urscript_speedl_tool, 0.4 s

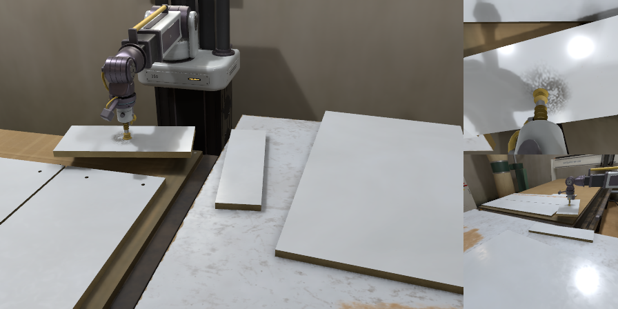R -290 554 1150, -1 100 0, -100 -1 0, 0. Camera 621, 0 47 88, 100 0 0

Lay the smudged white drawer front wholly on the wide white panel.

speedl(in_tool([0.059, -0.238, -0.002, -0.01, 0.00, -0.49]), a=5)
rq_move(255)
